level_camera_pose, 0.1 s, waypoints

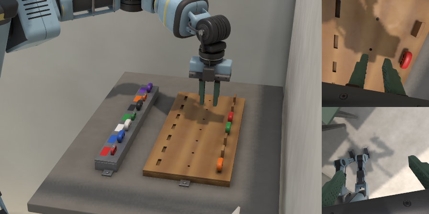R -592 389 813, 0 100 0, -72 0 -70, 110. L 142 642 1359, 0 100 0, 98 0 -21, 26. Base. Camera 720, 1 44 90, 100 -1 0
R352597453500600500428500430110 L535661590500600500598500479026 B500500500

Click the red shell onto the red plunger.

L550661586500600500598500479026
